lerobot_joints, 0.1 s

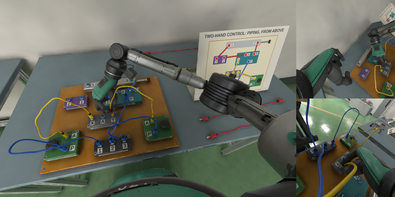R joints 63 14 -66 79 93 -84 -50, 395 71 881, -23 -8 -97, -36 93 0, 4, tips 15 35 125, 24 52 126, 7 56 125, -10 40 63, -21 39 57. L joints 98 99 -75 117 119 -57 -14, 427 316 1135, 12 -28 -95, -82 51 -26, 25, tips 17 -19 107, 16 -74 107, 6 -44 74, -10 -40 66, -21 -39 60. Torso joints 271. Base. Head -11 49. Camera 116 -16 1315, 57 -13 -81, -20 -98 2
{"right_j1.pos": 62.8, "right_j2.pos": 13.7, "right_j3.pos": -66.1, "right_j4.pos": 78.9, "right_j5.pos": 93.2, "right_j6.pos": -84.3, "right_j7.pos": -49.6, "right_grip.pos": 4, "right_thumb_x.pos": 15.3, "right_thumb_y.pos": 34.9, "right_thumb_z.pos": 124.6, "right_index_x.pos": 24.0, "right_index_y.pos": 51.7, "right_index_z.pos": 125.6, "right_middle_x.pos": 6.6, "right_middle_y.pos": 55.8, "right_middle_z.pos": 125.5, "right_ring_x.pos": -9.9, "right_ring_y.pos": 40.3, "right_ring_z.pos": 63.2, "right_little_x.pos": -20.9, "right_little_y.pos": 39.1, "right_little_z.pos": 56.9, "left_j1.pos": 98.4, "left_j2.pos": 98.9, "left_j3.pos": -75.3, "left_j4.pos": 117.3, "left_j5.pos": 119.1, "left_j6.pos": -57.0, "left_j7.pos": -13.6, "left_grip.pos": 26, "left_thumb_x.pos": 16.5, "left_thumb_y.pos": -19.3, "left_thumb_z.pos": 106.6, "left_index_x.pos": 16.4, "left_index_y.pos": -73.9, "left_index_z.pos": 107.2, "left_middle_x.pos": 6.0, "left_middle_y.pos": -43.9, "left_middle_z.pos": 74.3, "left_ring_x.pos": -10.0, "left_ring_y.pos": -40.0, "left_ring_z.pos": 65.8, "left_little_x.pos": -21.4, "left_little_y.pos": -39.4, "left_little_z.pos": 59.7, "t1.pos": 270.9, "forward.pos": 0.0, "left.pos": 0.0, "turn_left.pos": 0.0, "pan.pos": -11.4, "tilt.pos": 48.8}

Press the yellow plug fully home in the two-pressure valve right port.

{"right_j1.pos": 62.2, "right_j2.pos": 13.4, "right_j3.pos": -66.5, "right_j4.pos": 77.7, "right_j5.pos": 92.7, "right_j6.pos": -83.9, "right_j7.pos": -50.7, "right_grip.pos": 0, "right_thumb_x.pos": 16.3, "right_thumb_y.pos": 49.3, "right_thumb_z.pos": 120.1, "right_index_x.pos": 22.0, "right_index_y.pos": 44.9, "right_index_z.pos": 122.9, "right_middle_x.pos": 6.1, "right_middle_y.pos": 49.5, "right_middle_z.pos": 122.9, "right_ring_x.pos": -10.0, "right_ring_y.pos": 40.4, "right_ring_z.pos": 61.2, "right_little_x.pos": -20.0, "right_little_y.pos": 39.1, "right_little_z.pos": 54.3, "left_j1.pos": 98.4, "left_j2.pos": 98.6, "left_j3.pos": -75.4, "left_j4.pos": 116.9, "left_j5.pos": 119.1, "left_j6.pos": -57.0, "left_j7.pos": -13.7, "left_grip.pos": 26, "left_thumb_x.pos": 16.3, "left_thumb_y.pos": -19.6, "left_thumb_z.pos": 106.9, "left_index_x.pos": 16.4, "left_index_y.pos": -74.4, "left_index_z.pos": 107.6, "left_middle_x.pos": 6.1, "left_middle_y.pos": -43.9, "left_middle_z.pos": 74.3, "left_ring_x.pos": -10.0, "left_ring_y.pos": -40.0, "left_ring_z.pos": 65.8, "left_little_x.pos": -21.0, "left_little_y.pos": -39.4, "left_little_z.pos": 59.5, "t1.pos": 270.5, "forward.pos": 0.0, "left.pos": 0.0, "turn_left.pos": 0.0, "pan.pos": -11.3, "tilt.pos": 48.8}
